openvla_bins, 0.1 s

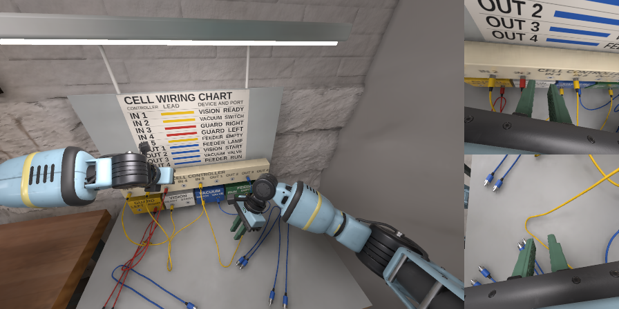R 13 274 543, -44 84 31, -40 -49 77, 21. L -233 89 557, 0 24 97, 100 -1 0, 21. Base. Head 0 34. Camera 642, 0 -83 -56

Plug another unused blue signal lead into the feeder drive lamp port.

136 143 128 129 110 119 49 128 128 128 128 128 128 49 128 128 128 128 128
